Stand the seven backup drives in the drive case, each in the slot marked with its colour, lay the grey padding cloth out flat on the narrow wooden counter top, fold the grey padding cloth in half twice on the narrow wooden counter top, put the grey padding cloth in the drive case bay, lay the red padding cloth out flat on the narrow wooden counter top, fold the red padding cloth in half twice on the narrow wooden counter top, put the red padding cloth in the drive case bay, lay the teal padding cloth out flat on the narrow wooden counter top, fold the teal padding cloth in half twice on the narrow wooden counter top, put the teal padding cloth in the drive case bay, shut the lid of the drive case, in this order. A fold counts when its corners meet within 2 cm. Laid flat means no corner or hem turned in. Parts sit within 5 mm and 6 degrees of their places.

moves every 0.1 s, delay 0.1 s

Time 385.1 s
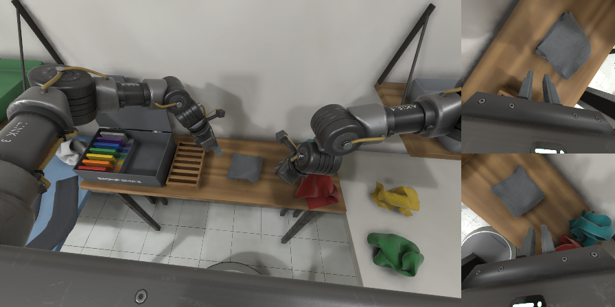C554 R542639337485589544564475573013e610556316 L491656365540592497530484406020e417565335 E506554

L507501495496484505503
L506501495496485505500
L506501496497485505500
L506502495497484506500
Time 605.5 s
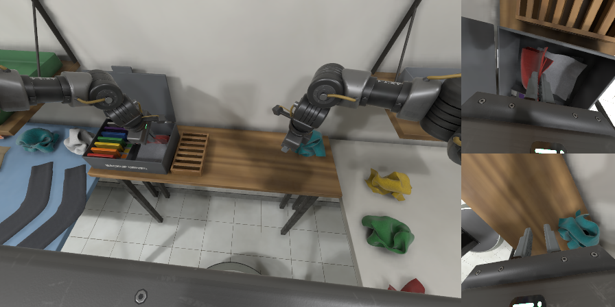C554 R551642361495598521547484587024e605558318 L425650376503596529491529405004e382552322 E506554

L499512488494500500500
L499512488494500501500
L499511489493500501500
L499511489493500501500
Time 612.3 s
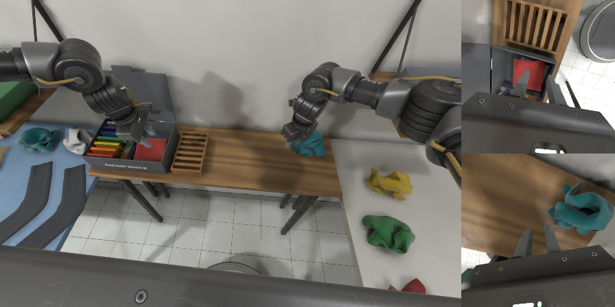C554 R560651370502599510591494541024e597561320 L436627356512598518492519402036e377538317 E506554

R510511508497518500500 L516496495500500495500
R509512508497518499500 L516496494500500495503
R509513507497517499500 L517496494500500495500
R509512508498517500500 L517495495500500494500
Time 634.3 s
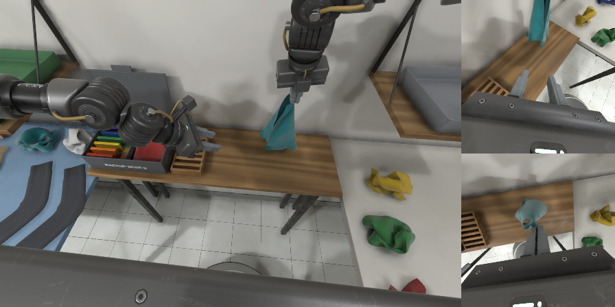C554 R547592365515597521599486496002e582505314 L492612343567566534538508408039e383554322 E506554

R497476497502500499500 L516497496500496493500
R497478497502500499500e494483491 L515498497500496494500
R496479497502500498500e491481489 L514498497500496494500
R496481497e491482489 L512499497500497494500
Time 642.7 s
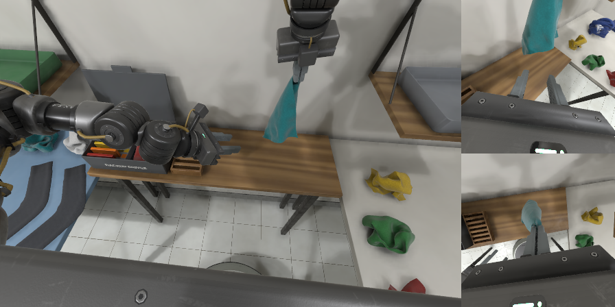C554 R544574363518595525598483496002e577492307 L504611340574553541549500413039e389565324 E506554

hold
R500500499499501500500
R501501498498502501500
R501502498497503501500
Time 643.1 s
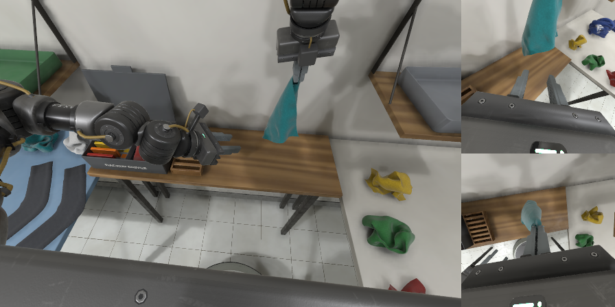C554 R544574362517596524598483495002e577492307 L504611340574553541549500413039e389565324 E506554

R502502498496505501500
R502503498495506501500
R502504497494506502500
R503504496493507502500
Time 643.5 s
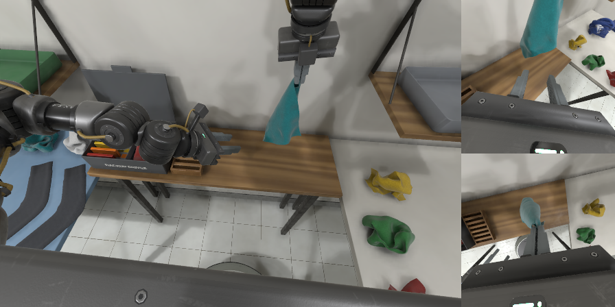C554 R545575362517597517598485489002e576493308 L504611340574553541549500413039e389565324 E506554

R503504496493508502500e492501501
R503504497493508502500e489499500
R502503497493507502500e491501501
R502503496493507502500
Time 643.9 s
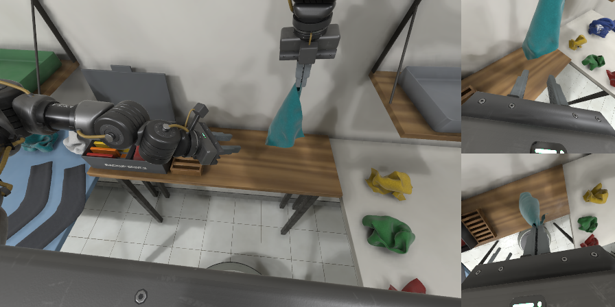C554 R546576360515599506597486480002e574494308 L504611340574553541549500413039e389565324 E506554

R503504496493508502500
R503504497493508502500
R503503497493508502500
R502503496492507501500
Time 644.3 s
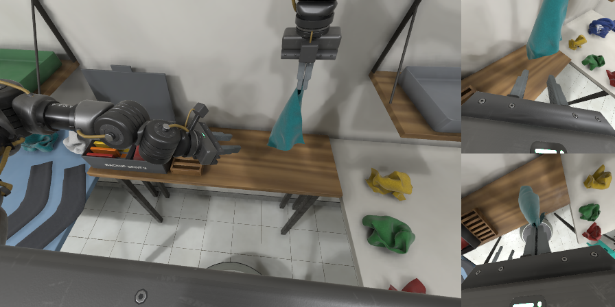C554 R547578359512599494595486472002e572496310 L504611340574553541549500413039e389565324 E506554

R502503496492507501500
R502504496493507502500e492504503
R502504496493508502500e493502502
R503503497493508502500e491504503
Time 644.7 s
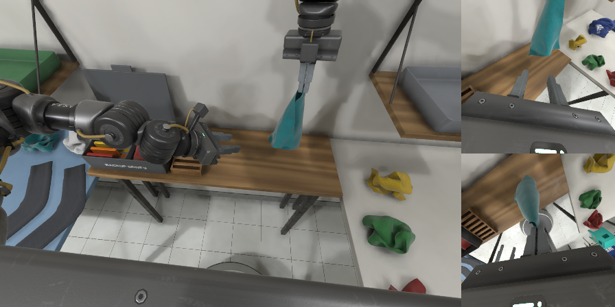C554 R548579357509598483592485463002e569499312 L504611340574553541549500413039e389565324 E506555

R502503497494507502500
R502503497494506502500
R501502498495505501500
R501501498496504501500
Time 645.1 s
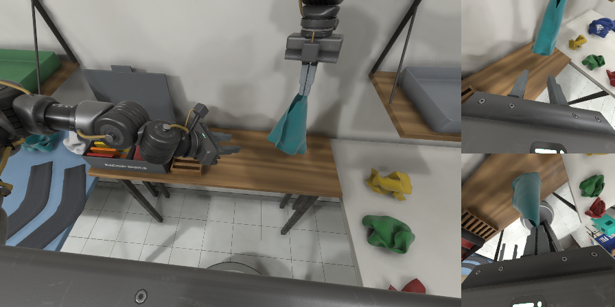C554 R549581356504596473588484456002e566501314 L504611340574553541549500413039e389565324 E506554

R500501498498503500500
R501501499498502500500
hold
hold
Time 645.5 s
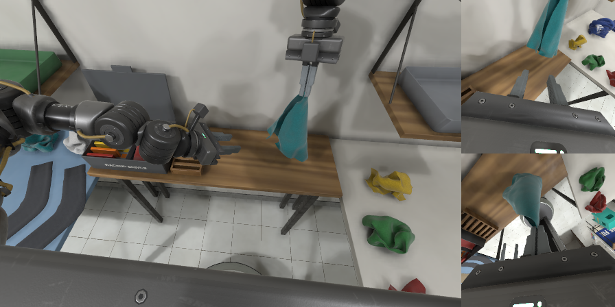C554 R549581356503595470587483453002e563503315 L504611340574553541549500413039e389565324 E506554

hold
R500499499
hold
hold
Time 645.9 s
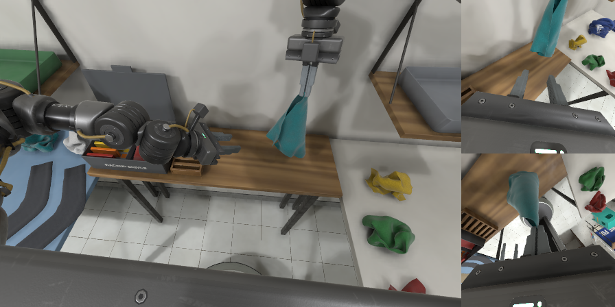C554 R549581356503595470587483454002e563503315 L504611340574553541549500413039e389565324 E506554

R500500500
hold
hold
hold
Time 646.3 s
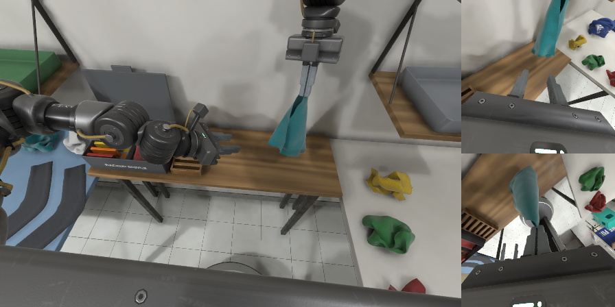C554 R549581356503595470587483454002e563503315 L504611340574553541549500413039e389565324 E506554

hold
hold
hold
hold
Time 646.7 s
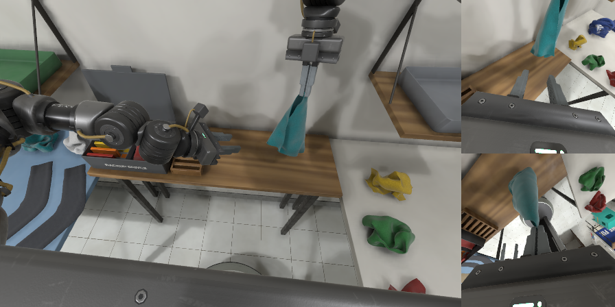C554 R549581356503595470587483454002e563503315 L504611340574553541549500413039e389565324 E506554

hold
hold
hold
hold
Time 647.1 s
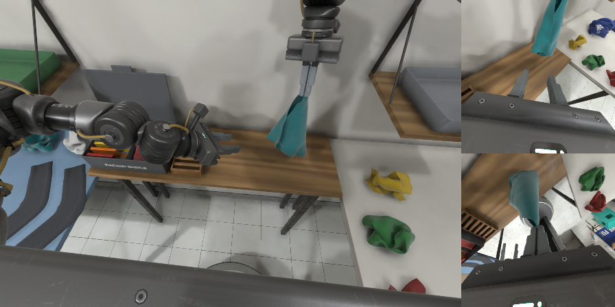C554 R549581356503595470587483454002e563503315 L504611340574553541549500413039e389565324 E506554

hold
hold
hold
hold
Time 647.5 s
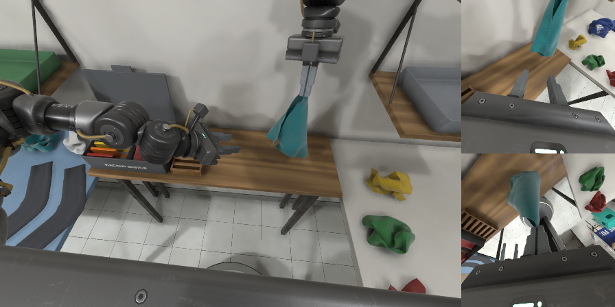C554 R549581356503595470587483454002e563503315 L504611340574553541549500413039e389565324 E506554

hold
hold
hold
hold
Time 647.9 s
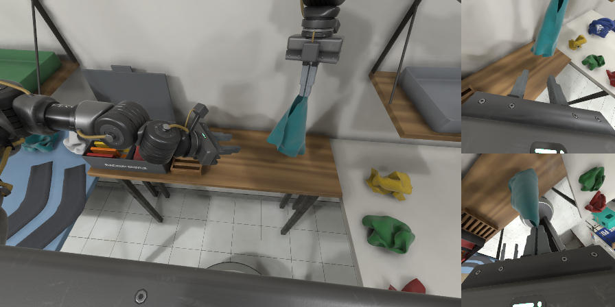C554 R549581356503595470587483454002e563503315 L504611340574553541549500413039e389565324 E506554

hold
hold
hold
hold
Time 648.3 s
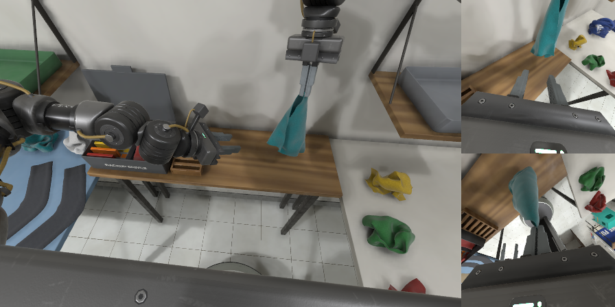C554 R549581356503595470587483454002e563503315 L504611340574553541549500413039e389565324 E506554

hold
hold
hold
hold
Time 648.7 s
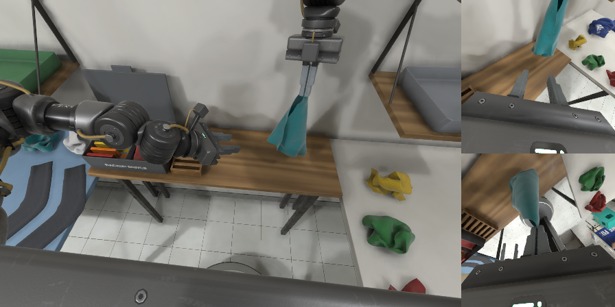C554 R549581356503595470587483454002e563503315 L504611340574553541549500413039e389565324 E506554

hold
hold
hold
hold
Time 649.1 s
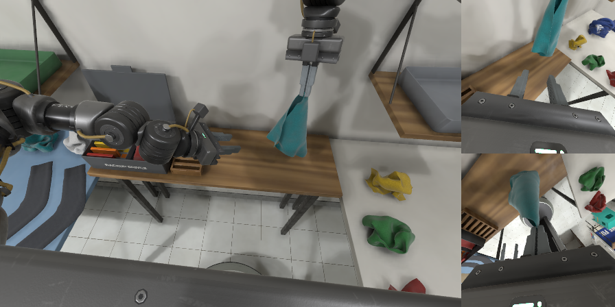C554 R549581356503595470587483454002e563503315 L504611340574553541549500413039e389565324 E506554

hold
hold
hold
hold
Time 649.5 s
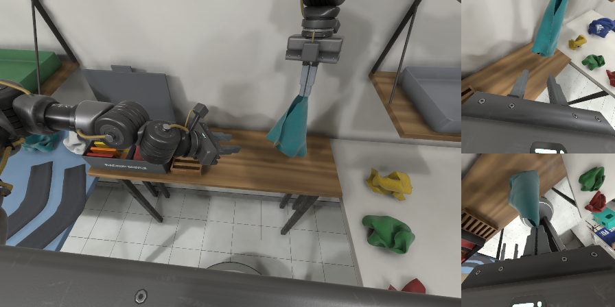C554 R549581356503595470587483454002e563503315 L504611340574553541549500413039e389565324 E506554

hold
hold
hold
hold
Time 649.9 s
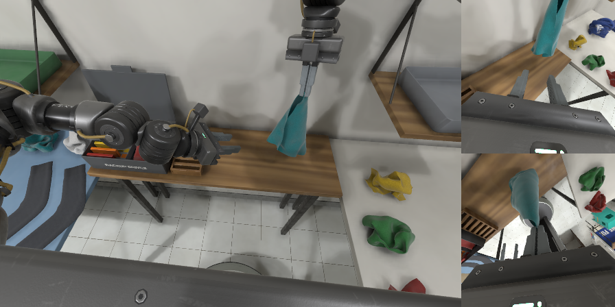C554 R549581356503595470587483454002e563503315 L504611340574553541549500413039e389565324 E506554

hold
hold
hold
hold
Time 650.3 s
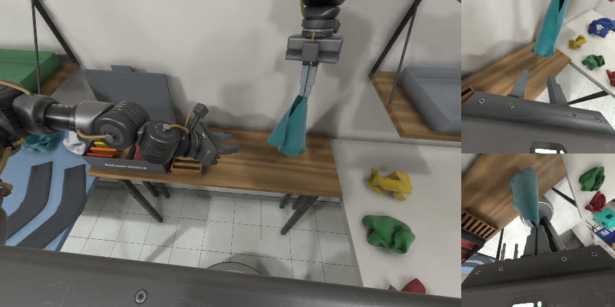C554 R549581356503595470587483454002e563503315 L504611340574553541549500413039e389565324 E506554

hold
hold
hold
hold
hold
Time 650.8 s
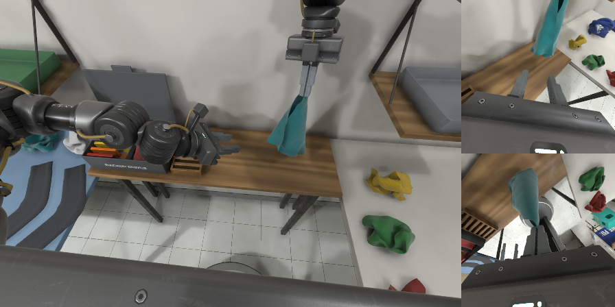C554 R549581356503595470587483454002e563503315 L504611340574553541549500413039e389565324 E506554

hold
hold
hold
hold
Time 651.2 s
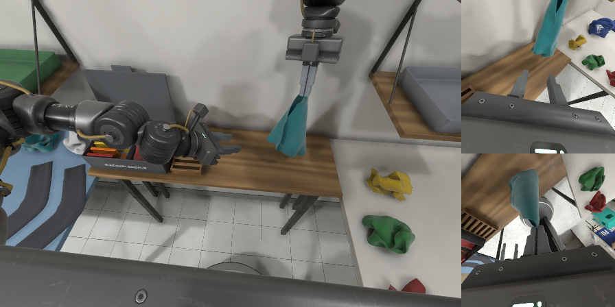C554 R549581356503595470587483454002e563503315 L504611340574553541549500413039e389565324 E506554

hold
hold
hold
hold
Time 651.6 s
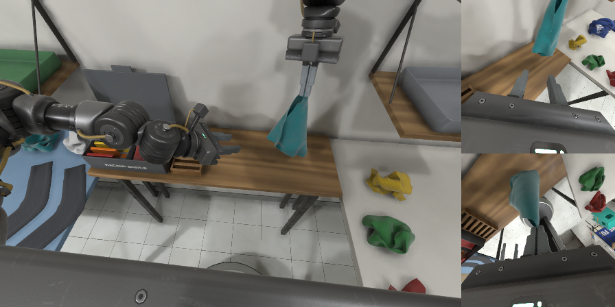C554 R549581356503595470587483454002e563503315 L504611340574553541549500413039e389565324 E506554

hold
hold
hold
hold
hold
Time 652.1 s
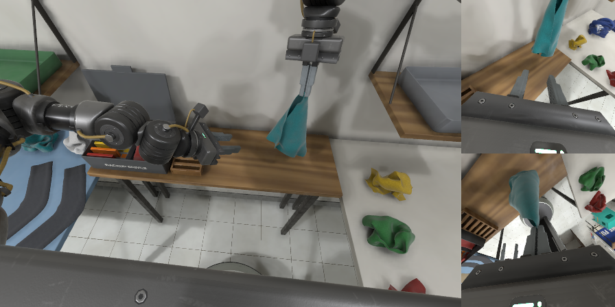C554 R549581356503595470587483454002e563503315 L504611340574553541549500413039e389565324 E506554

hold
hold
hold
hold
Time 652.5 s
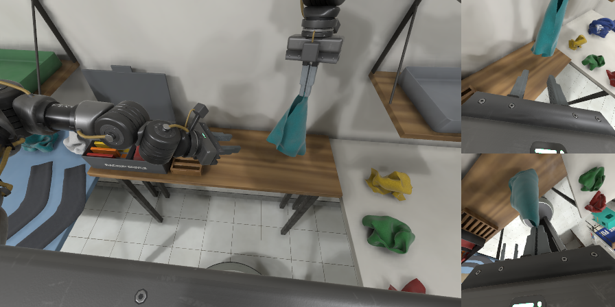C554 R549581356503595470587483454002e563503315 L504611340574553541549500413039e389565324 E506554

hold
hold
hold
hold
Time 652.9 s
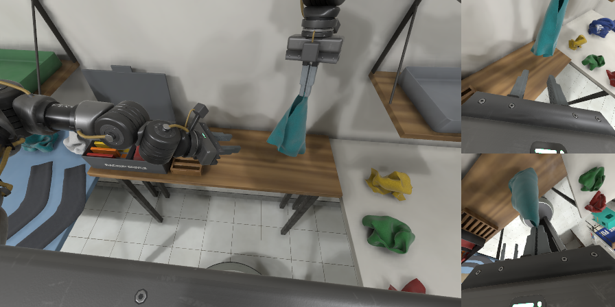C554 R549581356503595470587483454002e563503315 L504611340574553541549500413039e389565324 E506554

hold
L501500500500500500497
L504501500501499499497
L509503500501497499500
L515505500501494499500
L520506500501493499500
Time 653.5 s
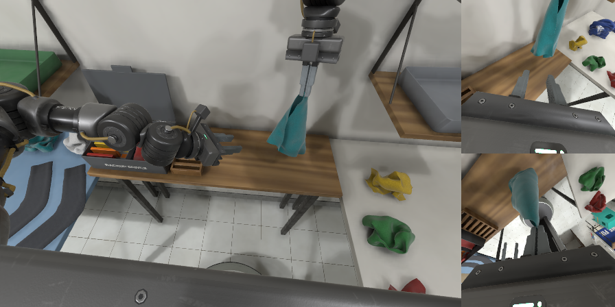C554 R549581356503595470587483454002e563503315 L506612340574552543550500414036e391567325 E506554

L523508500501492499500
L524508500501491499497
L524508499501491499500
L524508499501491498500e535518506
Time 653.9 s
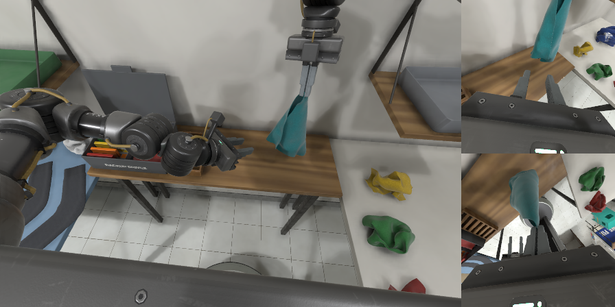C554 R549581356503595470587483454002e563503315 L514615341569551551560500420033e402574329 E506554

L524508500501491498500e534519504
L524507501501491499500e534523501
L524508500501491499500e534522499
L523507500501491499497e534512502
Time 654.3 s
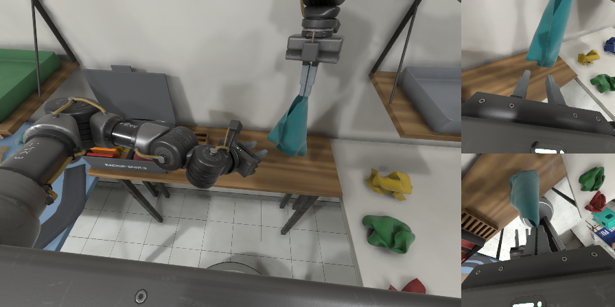C554 R549581356503595470587483454002e563503315 L524618341563549560569500428033e417582331 E506554

L519507501501493499500e532501504
L517507503501495499500e528496505
L513507505e519499502
L511506507
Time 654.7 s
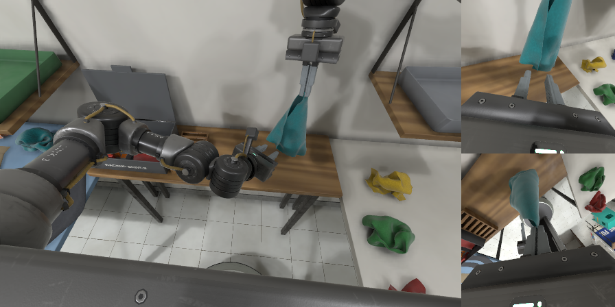C554 R549581356503595470587483454002e563503315 L533621341557547567576499435030e429584332 E506554

L509505507
L509505507
L508505506
L507505506
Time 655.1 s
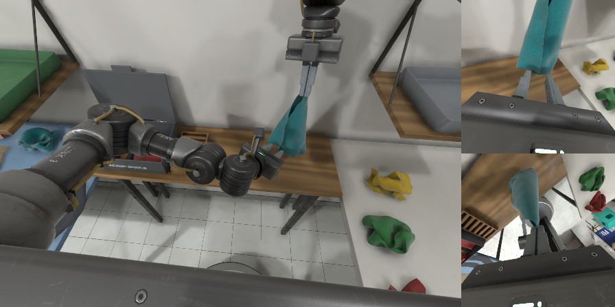C554 R549581356503595470587483454002e563503315 L537624344557547567577499436030e433586331 E506554

L506504506
L505504506
L505504506
L505504506
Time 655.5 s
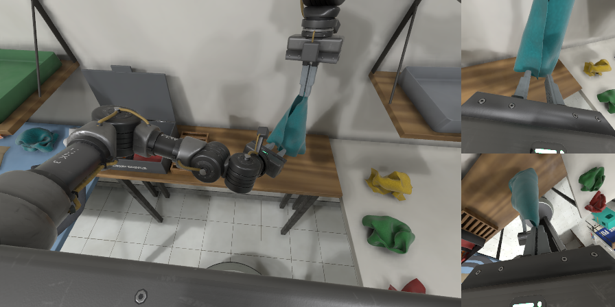C554 R549581356503595470587483454002e563503315 L540626347557547567577499436030e434587331 E506554

L504503505
L503502503
hold
hold
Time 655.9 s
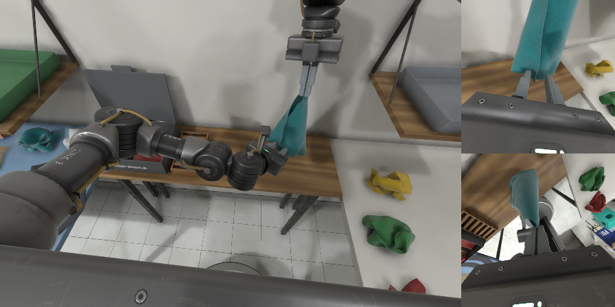C554 R549581356503595470587483454002e563503315 L541627349557547567577499436030e435588330 E506554

hold
hold
hold
L500500501500499500492
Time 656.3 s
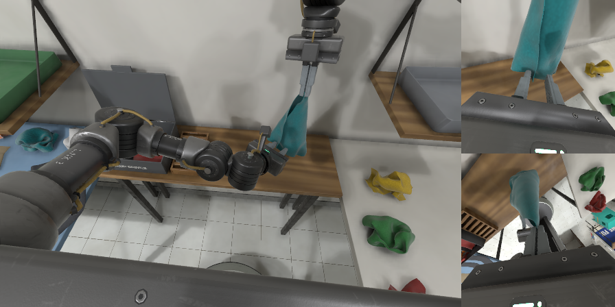C554 R549581356503595470587483454002e563503315 L541627349557547567576499436030e436588330 E506554

L500501501500499500484
L500501501
L500501501
hold
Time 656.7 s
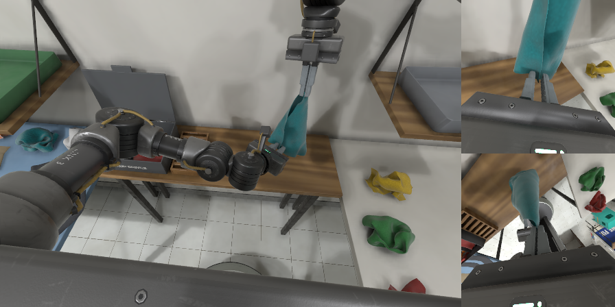C554 R549581356503595470587483454002e563503315 L541627349556547568577499436014e436588330 E506554

hold
L500500500500500500495
hold
L500501500
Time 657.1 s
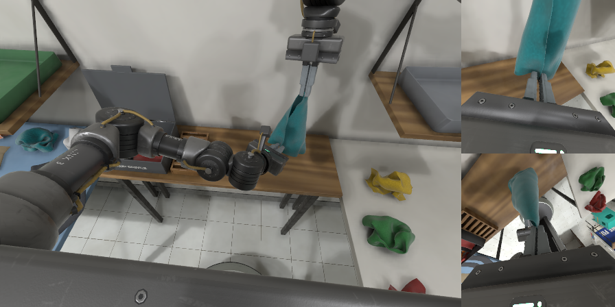C554 R549581356503595470587483454002e563503315 L541628349556547568577499436007e436588330 E506554

hold
hold
hold
L500500500501500500497
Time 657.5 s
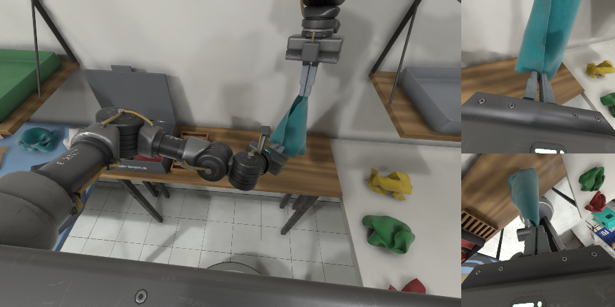C554 R549581356503595470587483454002e563503315 L541628350556547568577499436007e436588330 E506554

hold
hold
L500500500499500500505
hold
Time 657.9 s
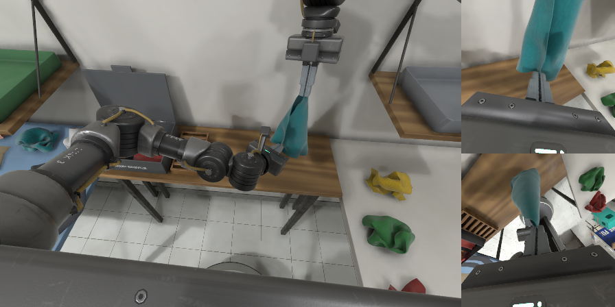C554 R549581356503595470587483454002e563503315 L541628350556547568577500436002e436587331 E506554

hold
L500500500501500500495
hold
hold
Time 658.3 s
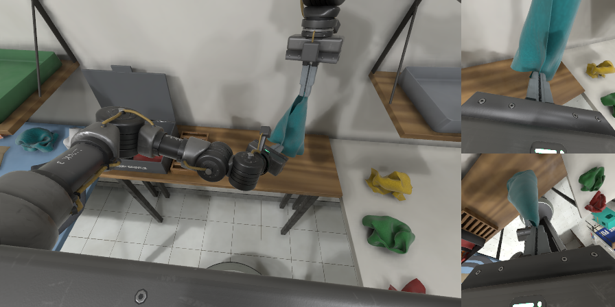C554 R549581356503595470587483454002e563503315 L541628350557547568577500436002e436588331 E506554

L500500500
hold
hold
hold
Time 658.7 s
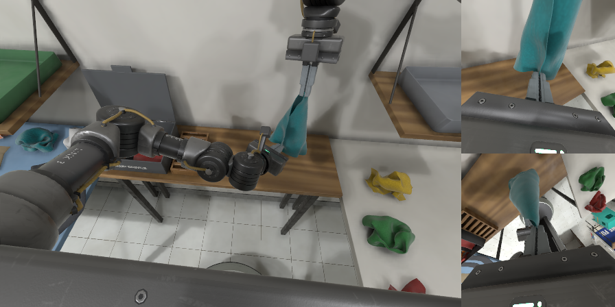C554 R549581356503595470587483454002e563503315 L541628350556547568577500436002e436587331 E506554

hold
hold
hold
hold
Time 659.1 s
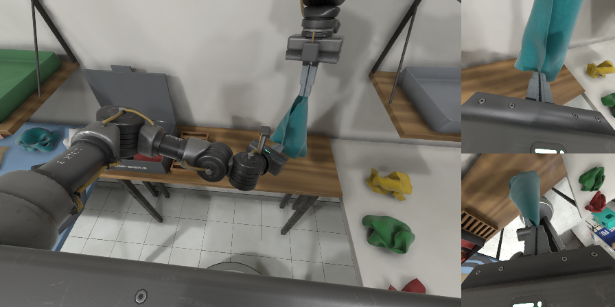C554 R549581356503595470587483454002e563503315 L541628350556547568577500436002e436587331 E506554

hold
hold
hold
hold
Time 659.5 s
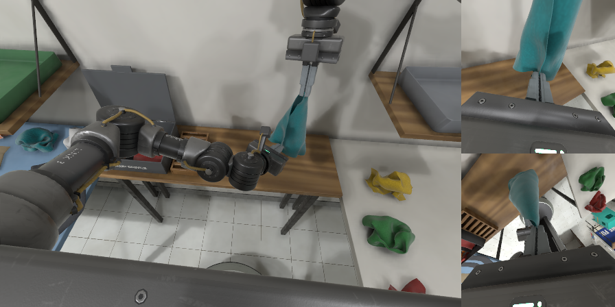C554 R549581356503595470587483454002e563503315 L541628350556547568577500436002e436587331 E506554

hold
hold
R500500499501499500500 L498499500499501501500
R500500499501497501500 L496499500499502502500
